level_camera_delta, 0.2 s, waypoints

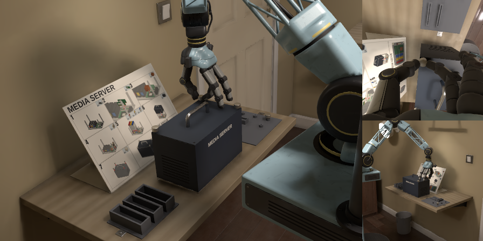R 18 598 1338, 0 100 0, 85 0 -53, 13, tips 0 -18 174, 30 95 176, 0 18 177, -30 95 176. Base. Camera 796, -4 46 89, 100 8 0

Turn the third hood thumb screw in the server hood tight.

R502500502500500500487t500504498i500500500m500491497 B500500500
